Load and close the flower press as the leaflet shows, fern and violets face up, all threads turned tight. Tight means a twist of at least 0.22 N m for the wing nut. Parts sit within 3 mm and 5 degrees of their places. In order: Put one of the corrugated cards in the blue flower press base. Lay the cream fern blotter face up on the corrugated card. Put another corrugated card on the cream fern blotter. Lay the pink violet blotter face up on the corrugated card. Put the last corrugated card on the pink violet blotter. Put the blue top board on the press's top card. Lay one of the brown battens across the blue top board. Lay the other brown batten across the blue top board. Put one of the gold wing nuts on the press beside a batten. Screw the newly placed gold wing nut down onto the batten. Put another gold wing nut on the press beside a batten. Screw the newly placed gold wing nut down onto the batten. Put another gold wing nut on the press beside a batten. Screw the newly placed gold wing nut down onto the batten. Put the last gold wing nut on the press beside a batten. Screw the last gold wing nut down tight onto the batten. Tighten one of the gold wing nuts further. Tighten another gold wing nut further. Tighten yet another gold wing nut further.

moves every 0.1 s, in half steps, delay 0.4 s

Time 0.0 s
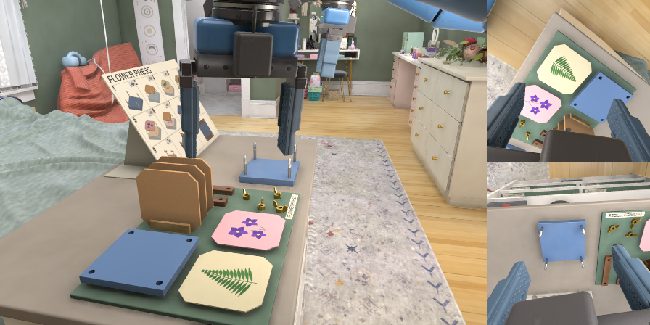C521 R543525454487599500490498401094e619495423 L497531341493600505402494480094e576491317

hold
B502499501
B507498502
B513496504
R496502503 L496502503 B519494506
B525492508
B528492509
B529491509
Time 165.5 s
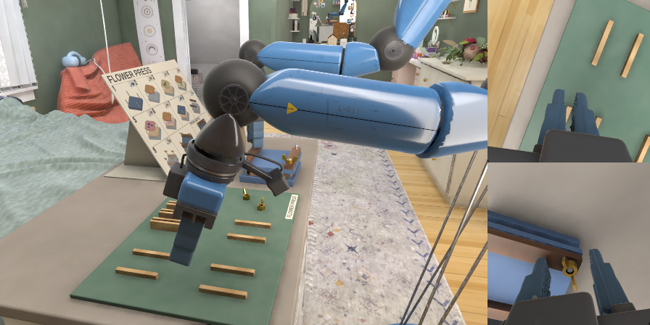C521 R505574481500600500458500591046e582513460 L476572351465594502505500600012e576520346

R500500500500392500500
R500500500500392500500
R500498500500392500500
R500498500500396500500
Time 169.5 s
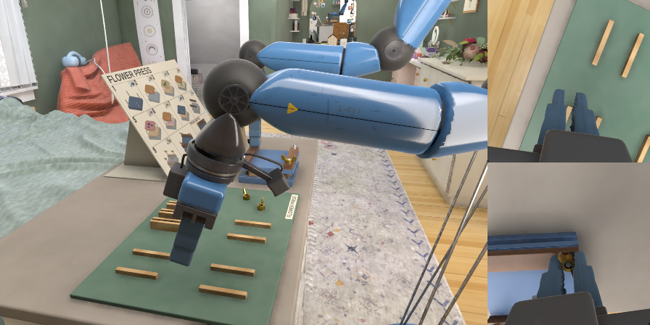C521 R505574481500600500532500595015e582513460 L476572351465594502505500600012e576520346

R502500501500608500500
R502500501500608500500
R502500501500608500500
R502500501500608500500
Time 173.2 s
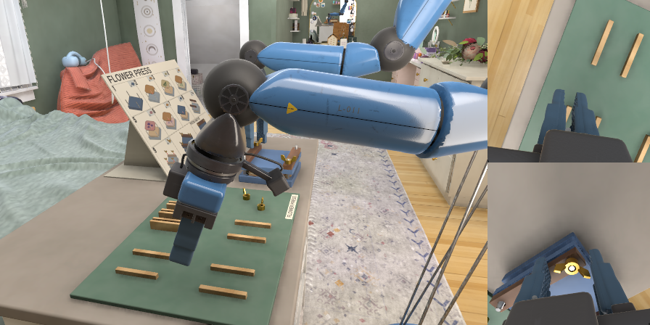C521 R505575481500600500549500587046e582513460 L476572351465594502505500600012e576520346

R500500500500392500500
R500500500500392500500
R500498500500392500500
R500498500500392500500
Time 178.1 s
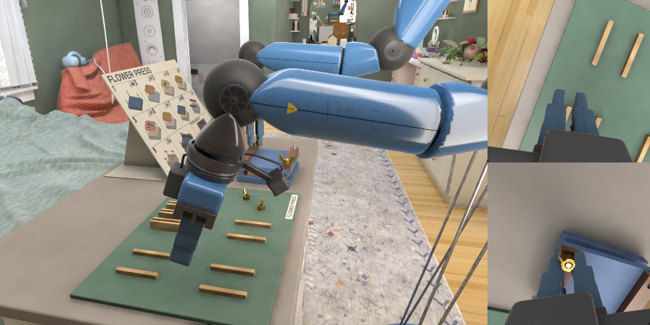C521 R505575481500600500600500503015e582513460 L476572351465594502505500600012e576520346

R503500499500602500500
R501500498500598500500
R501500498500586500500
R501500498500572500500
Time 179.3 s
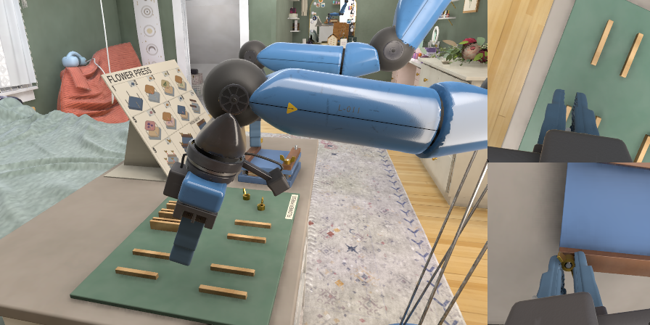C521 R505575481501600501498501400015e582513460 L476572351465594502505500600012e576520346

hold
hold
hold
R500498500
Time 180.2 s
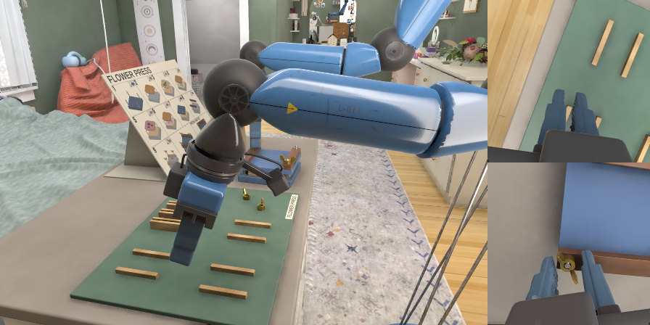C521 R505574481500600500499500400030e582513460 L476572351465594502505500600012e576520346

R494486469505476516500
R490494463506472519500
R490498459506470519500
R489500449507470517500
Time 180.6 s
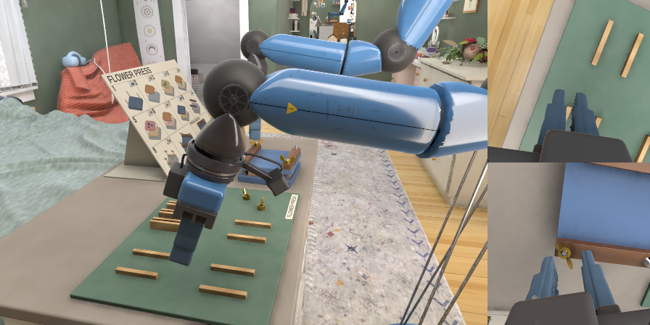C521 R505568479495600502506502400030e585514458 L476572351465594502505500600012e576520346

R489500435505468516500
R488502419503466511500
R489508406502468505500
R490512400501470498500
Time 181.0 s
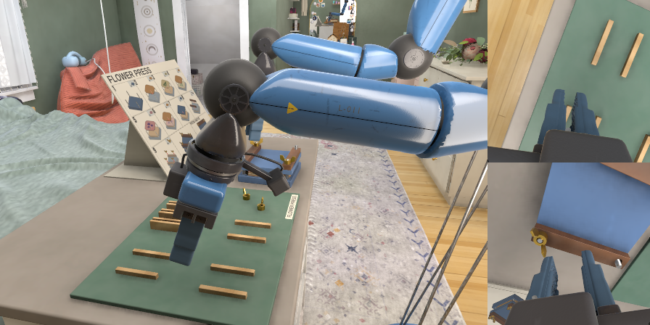C521 R502567469481598504527509404030e592517454 L476572351465594502505500600012e576520346

R491516401501470494500
R492518408500474487500
R497520419501480480500
R499518434503482477500
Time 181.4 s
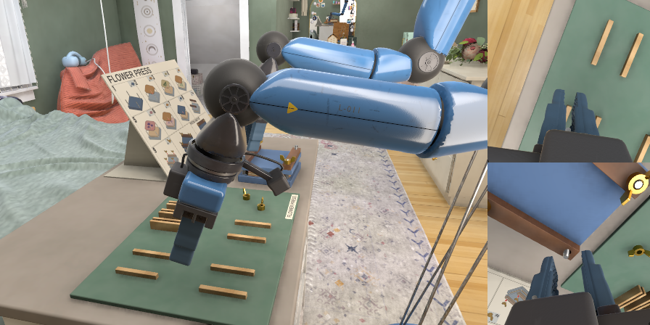C521 R500568449476597501549513414030e593518449 L476572351465594502505500600012e576520346

R500516448502486474500
R501510464501492480500
R501504480502490488500
R502502492501470494500
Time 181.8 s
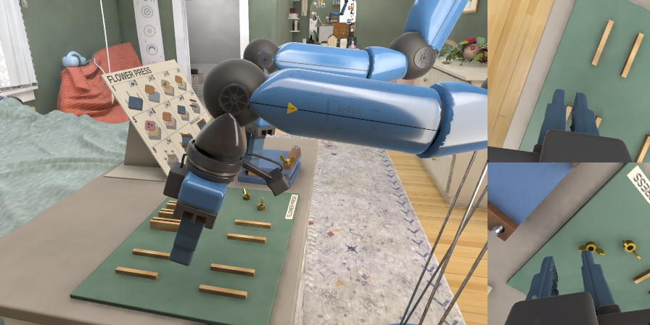C521 R499573431489599499565506424030e584514443 L476572351465594502505500600012e576520346

R501502498499444497500
R500502500500420500500
R500502500499402502500
R500502500498396499500
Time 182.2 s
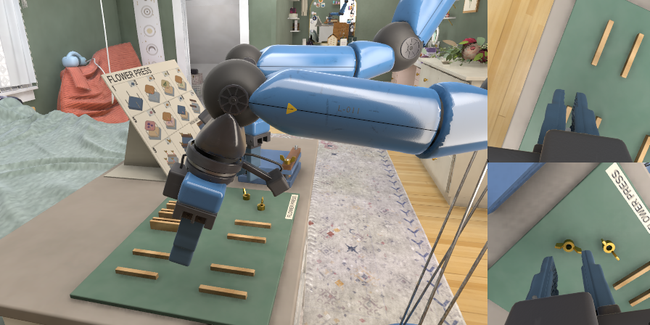C521 R499575425501600501575500434030e577510440 L476572351465594502505500600012e576520346

R500502500500396500500
R500504500500396500500
R502504501500396500500
R500502500498394499500
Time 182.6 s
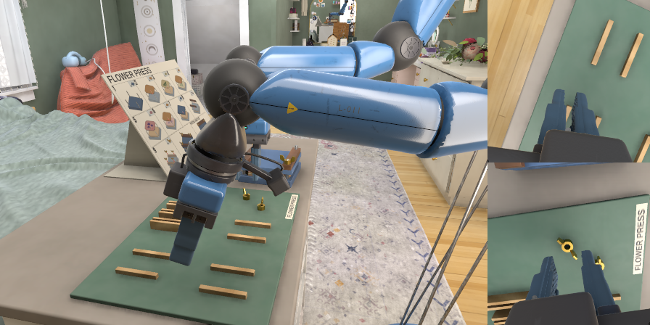C521 R499575425500600500600500498030e577510440 L476572351465594502505500600012e576520346

R500502500498394499500
R500502500500396500500
R500504500500396500500
R500504500500394500500
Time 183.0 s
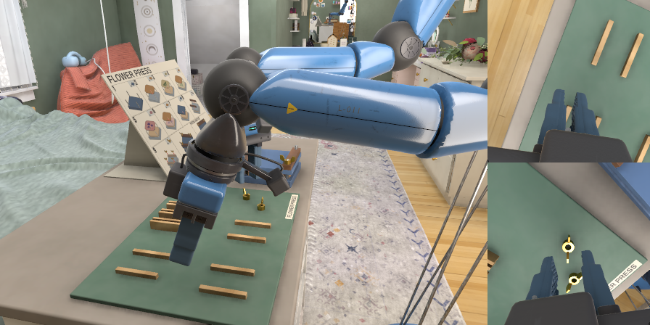C521 R499576425500600500570500572030e577510441 L476572351465594502505500600012e576520346

R500502500500394500500
R502502501500396500500
R500502500500396500500
R500502500500394500500
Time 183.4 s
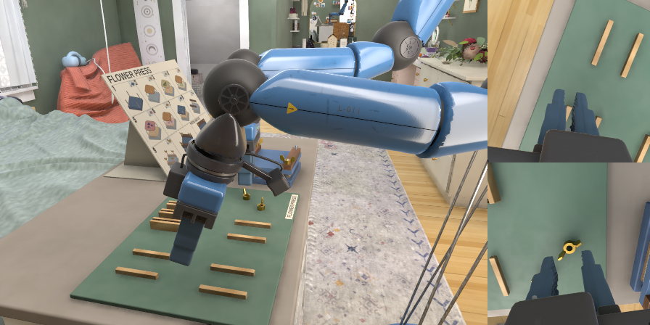C521 R498577425500600500496500600030e577510441 L476572351465594502505500600012e576520346

R500502500500394500500
R500504500500396500500
R500504500500398500500
R500502500500410500500
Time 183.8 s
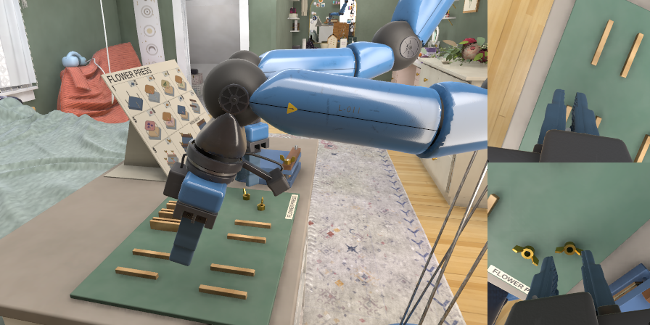C521 R499578425500600500425500566030e576510440 L476572351465594502505500600012e576520346

R500500500500426500500
R500500500500446500500
R502500501500464500500
R502500501500482500500
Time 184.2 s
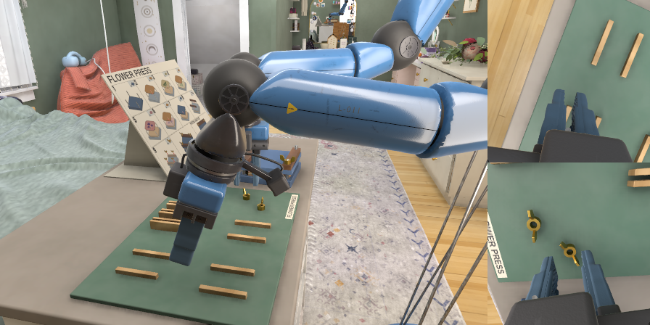C521 R499578425500600500400500496030e576510440 L476572351465594502505500600012e576520346

R500500500
hold
R500500500500500500500
hold
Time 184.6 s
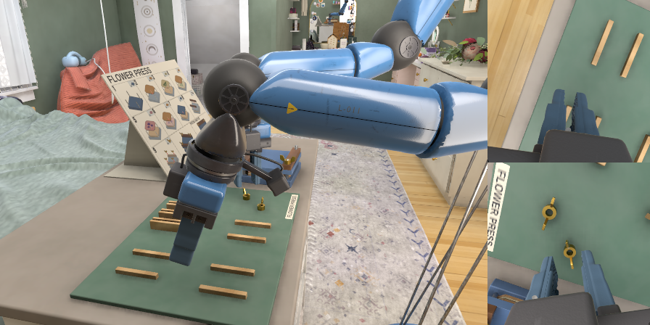C521 R499579425500600500406500467030e576510440 L476572351465594502505500600012e576520346

hold
R500504500
R500512500500502500500
R500522500
R500528500499502502500
R500528500
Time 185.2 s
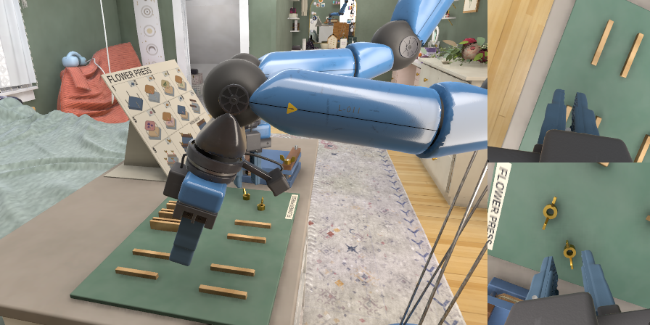C521 R499579425500600500406500467030e576510440 L476572351465594502505500600012e576520346

R500524500500502500478
R500516500
R500510500
R500504500
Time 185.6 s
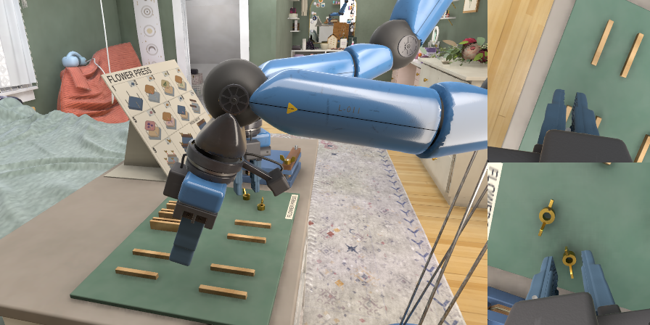C521 R498585425500600500405500468030e575509440 L476572351465594502505500600012e576520346

hold
hold
hold
hold
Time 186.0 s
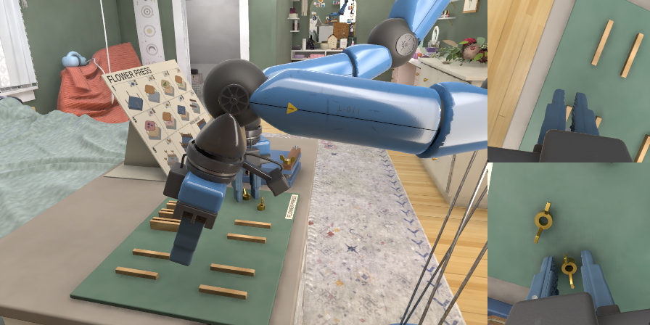C521 R498588425500600500405500469016e574509440 L476572351465594502505500600012e576520346

hold
R500492500
R502480501
R503466508500498504500
R502456517500498509500
R506456535499496520500
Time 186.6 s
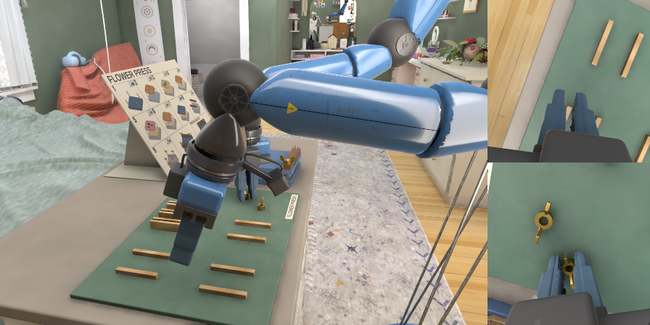C521 R498587425500600500405500469015e575509440 L476572351465594502505500600012e576520346

R511458551499492527500
R521464568499492527500
R527468578500494525500
R539476584504496518500
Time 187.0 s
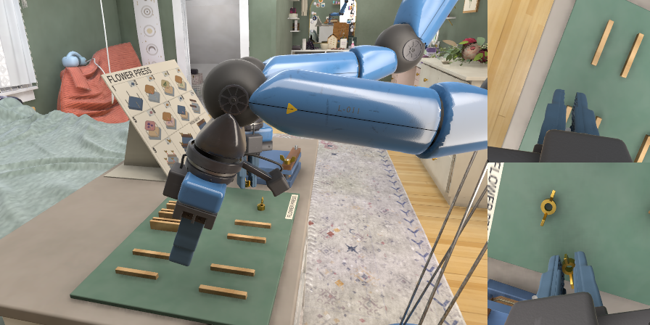C521 R499578430492600499406492467015e583513443 L476572351465594502505500600012e576520346

R548480589507496508500
R557482589508496502500
R564482584507496495500
R567484574504496484500
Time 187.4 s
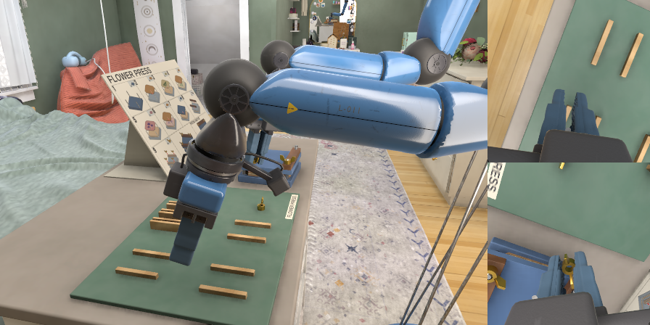C521 R505571446474597499411476462015e600520449 L476572351465594502505500600012e576520346

R567486562501496476500
R562490551499498472500
R555496541498498470500
R538506527499498477500
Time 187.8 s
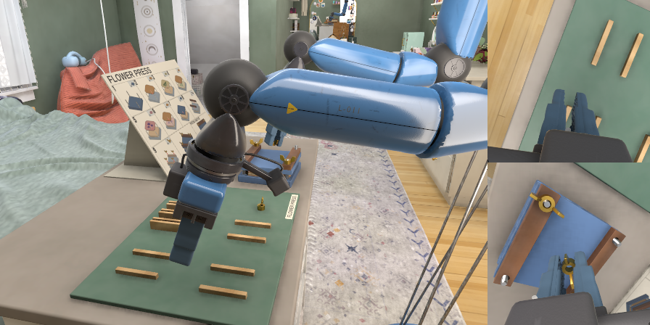C521 R519567464478597502411481458015e610521451 L476572351465594502505500600012e576520346

R522516514499500486500
R511516506499500493500
R504510502
R500504500
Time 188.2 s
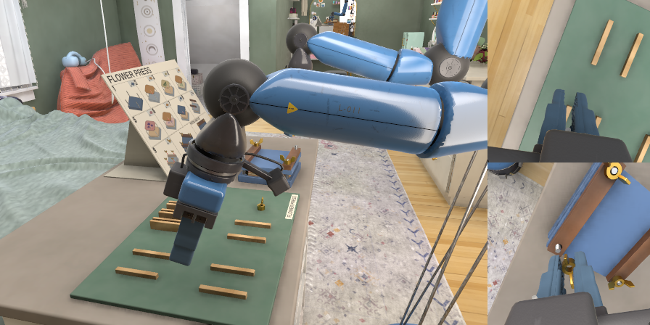C521 R531566473497600500410497457015e609521452 L476572351465594502505500600012e576520346

hold
hold
R499502497500502500500
R499504497
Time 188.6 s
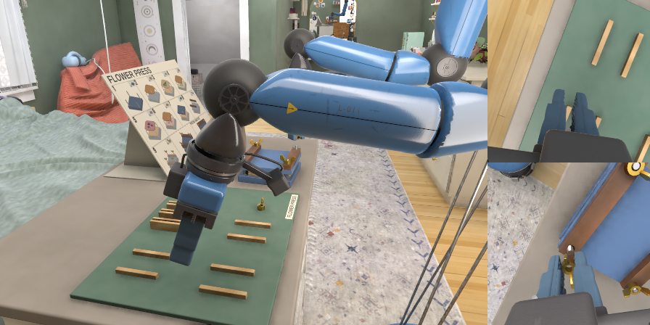C521 R532569474500600500410500457015e608521453 L476572351465594502505500600012e576520346

R500508496500504500500
R501512494500508500500
R499514493500508500500
R498514495500506500500
R499512497
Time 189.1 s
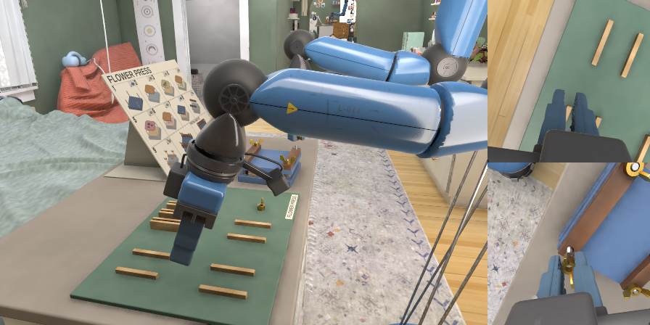C521 R532569473500600500409500458015e609521453 L476572351465594502505500600012e576520346

R500510500
R502512501
R502514501
R502514501498500499500
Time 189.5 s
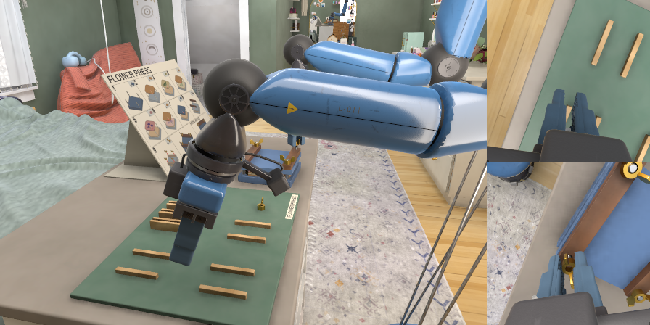C521 R532573472500600500407500463015e609521452 L476572351465594502505500600012e576520346

hold
hold
R502512501
R502508501
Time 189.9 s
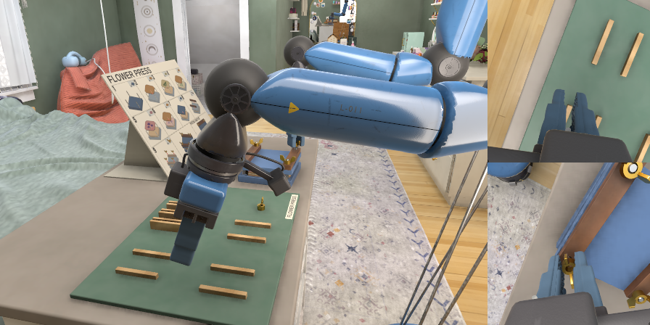C521 R532573472500600501407500463015e609521452 L476572351465594502505500600012e576520346

R501502498
R501496498500496500500
R501490498500490500500
R500484500500484500500
R502486501500476500500
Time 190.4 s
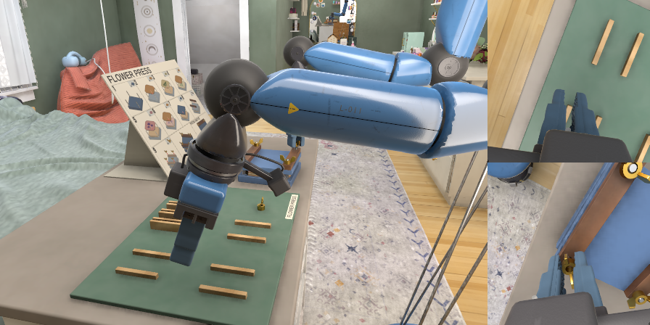C521 R532573472500600500407500463015e609521452 L476572351465594502505500600012e576520346

R502490501500470500500
R502494501500470500500
R499494502500474500500
R500496500500480500500
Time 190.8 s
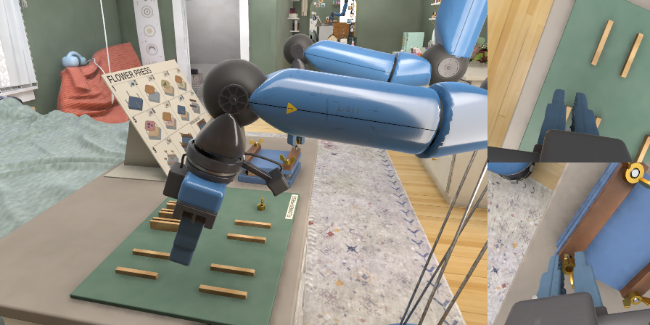C521 R532571472500600500411500454015e609521452 L476572351465594502505500600012e576520346

R500498500500488500500
hold
hold
R502500501
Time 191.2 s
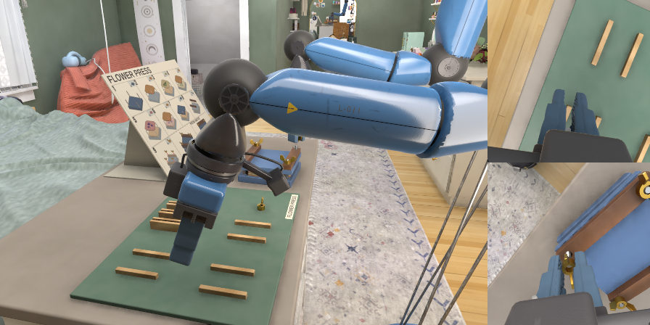C521 R532569472500600500423500436015e609521452 L476572351465594502505500600012e576520346

R502504501
R500508500
R500512500
R502512501
R502512501500498500500
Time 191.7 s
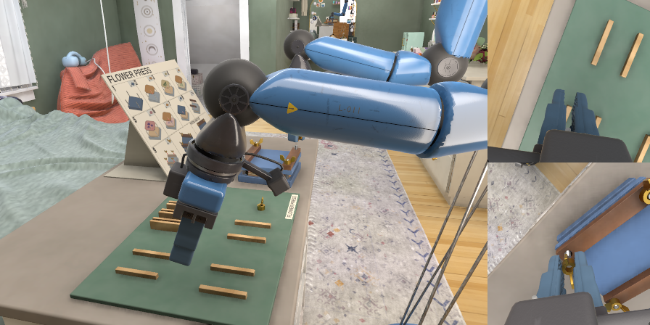C521 R532569472500600500425500434015e609521452 L476572351465594502505500600012e576520346

R500512500
R501510498
R501508498
R500506500
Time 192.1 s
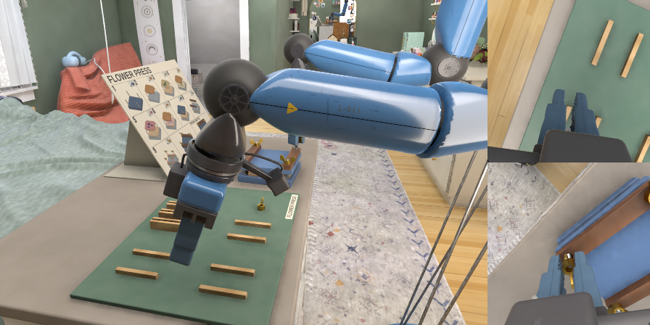C521 R532572472500600500425500433015e609521452 L476572351465594502505500600012e576520346

hold
hold
hold
R500502500500528500506
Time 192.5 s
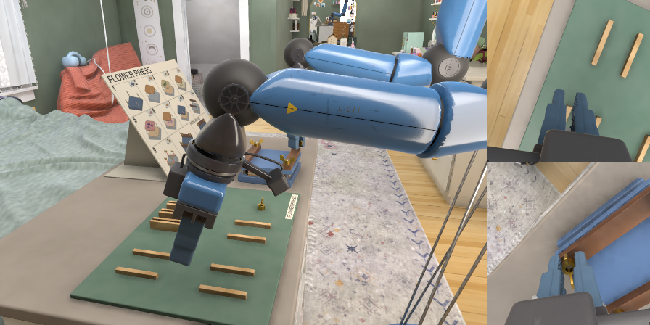C521 R532574472500600500426500433015e609521452 L476572351465594502505500600012e576520346

R500502500500558500500
R500502500500580500500
R500502500500596500500
R500502500500604500500
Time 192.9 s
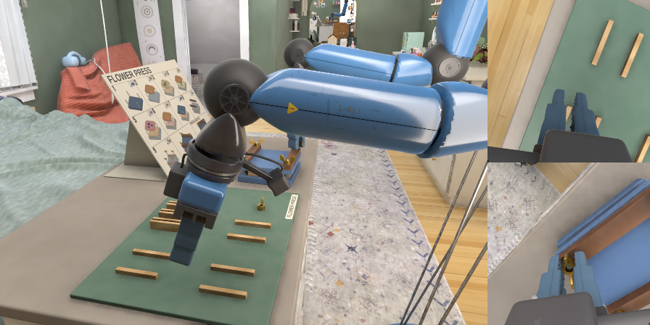C521 R532574472500600500420500440015e609521452 L476572351465594502505500600012e576520346

R500502500500604500500
R502502501500604500500
R502502501501606498500
R502502501501606498500
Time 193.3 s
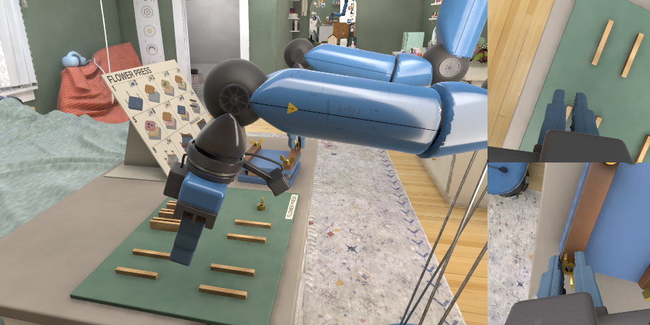C521 R532574472500600500400500504015e609521452 L476572351465594502505500600012e576520346

R502502501500604500500
R502502501500604500500
R502502501500604500500
R502502501500604500500
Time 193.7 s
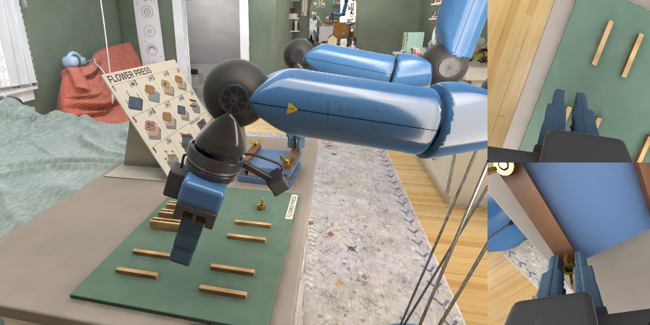C521 R532574472500600500433500574015e609521452 L476572351465594502505500600012e576520346

R503500499500604500500
R503500499500602500500
R500500500500602500500
R500500500500604500500
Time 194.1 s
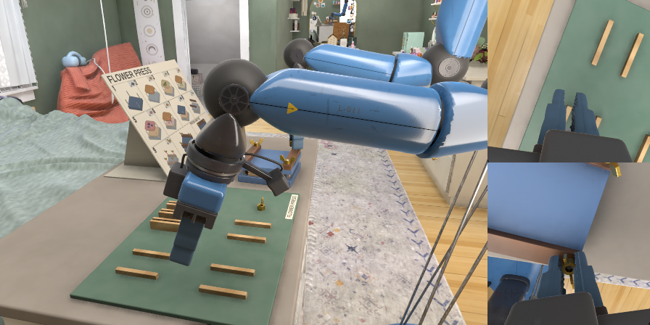C521 R532574472500600500507500600015e609521452 L476572351465594502505500600012e576520346

R500500500500604500500
R500500500500602500500
R500500500500602500500
R500500500500604500500
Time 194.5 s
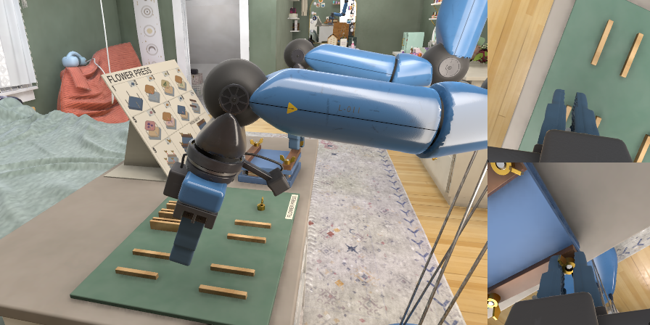C521 R532574472500600500576500565015e609521452 L476572351465594502505500600012e576520346

R500500500500604500500
R500500500500604500500
R500500500500602500500
R502500501500602500500
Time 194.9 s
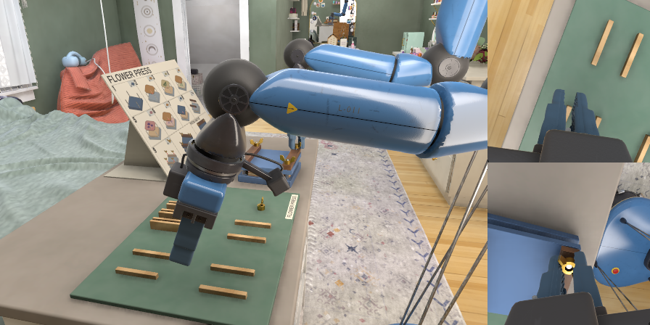C521 R532574472500600500600500492015e609521452 L476572351465594502505500600012e576520346

R502500501500600500500
R502500501500590500500
R502500501501574498500
R502500501501552498500
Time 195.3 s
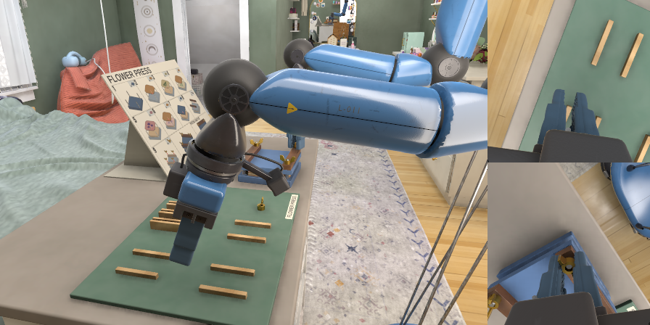C521 R532574472500600500564500424015e609521452 L476572351465594502505500600012e576520346

R500500500500534500531
R501500498500518500500
R503500499500506500500
hold
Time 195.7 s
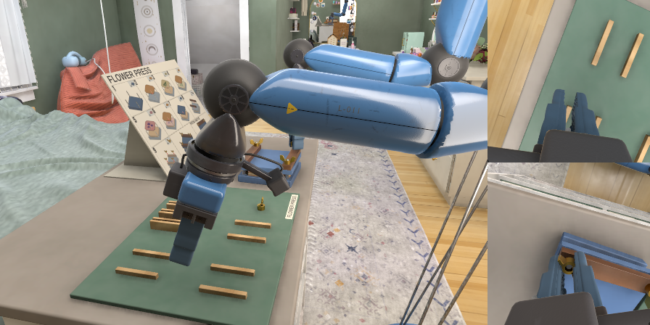C521 R532574472500600500513500401015e609521452 L476572351465594502505500600012e576520346

R500500500
hold
R500498500
hold
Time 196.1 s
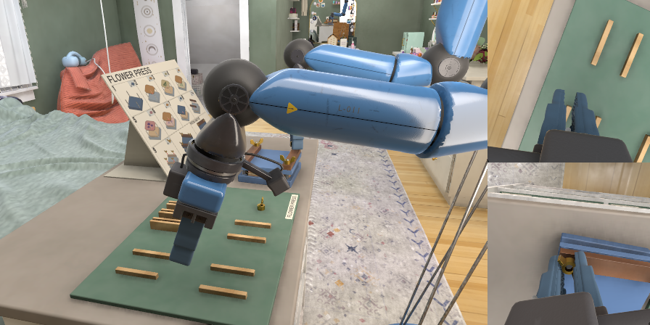C521 R532574472500600500505500400030e609521452 L476572351465594502505500600012e576520346

R500500500500496500500
R500500500500472500500
R500498500500442500500
R500498500500416500500
R500500500500400500500
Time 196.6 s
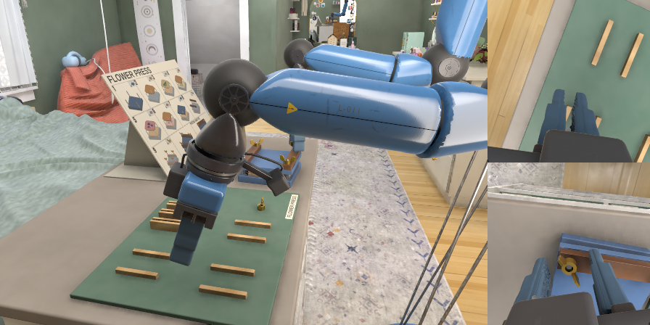C521 R532574472500600500505500400046e609521452 L476572351465594502505500600012e576520346

R500500500500394500500
R500500500500392500500
R500500500500390500500
R500500500498392499500
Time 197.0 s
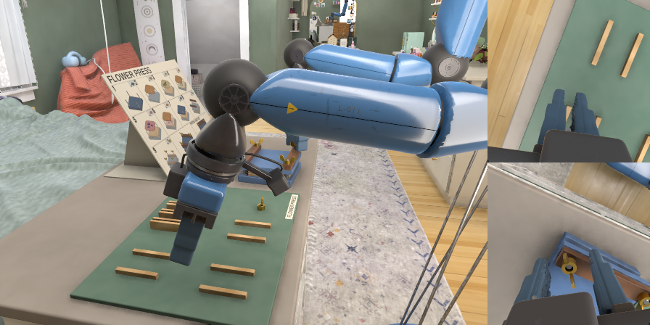C521 R532574472500600500553500415046e609521452 L476572351465594502505500600012e576520346

R502500501498392499500
R500498500500392500500
R500498500500392500500
R500500500500392500500
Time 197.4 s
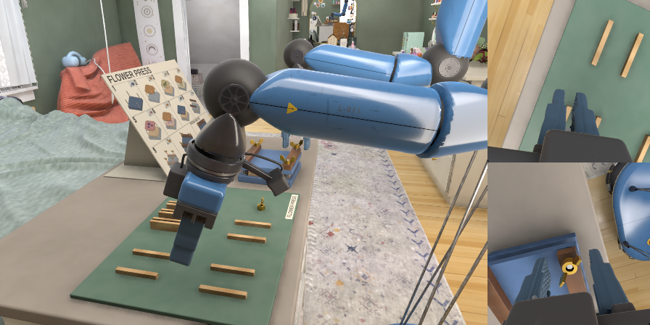C521 R532574472500600500598500482046e609521452 L476572351465594502505500600012e576520346

R500500500500392500500
R501500498500392500500
R500500500498392499500
R500500500498392499500
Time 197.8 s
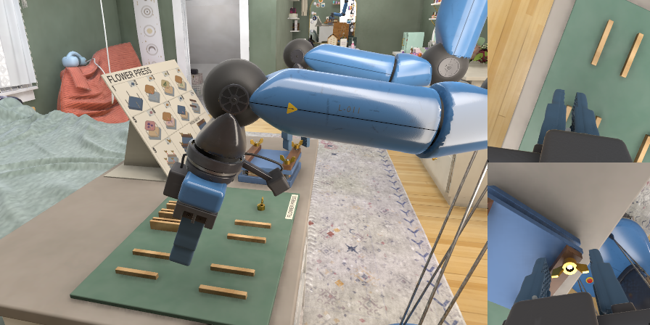C521 R532574472500600500579500561046e609521452 L476572351465594502505500600012e576520346

R500500500500392500500
R502500501500392500500
R502498501500392500500
R500498500499392502500
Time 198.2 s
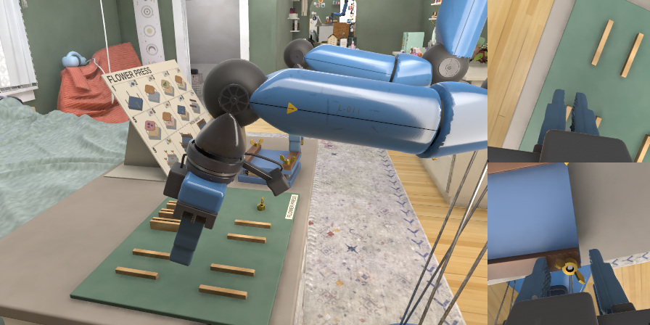C521 R532574472501600500508500600046e609521452 L476572351465594502505500600012e576520346

R500500500500392500500
R500500500500392500500
R500500500500392500500
R500500500500392500500
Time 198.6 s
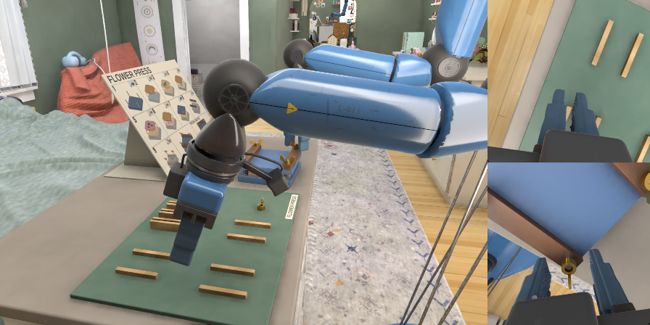C521 R532574472500600500432500573046e609521452 L476572351465594502505500600012e576520346

R501500498500392500500
R501498498500394500500
R500498500500406500500
R500500500500424500500
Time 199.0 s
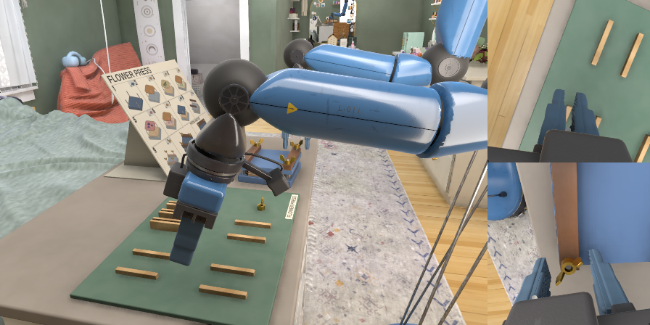C521 R532574472500600500400500498046e609521452 L476572351465594502505500600012e576520346

R500500500500446500500
R500500500500464500500
R500500500500480500500
hold
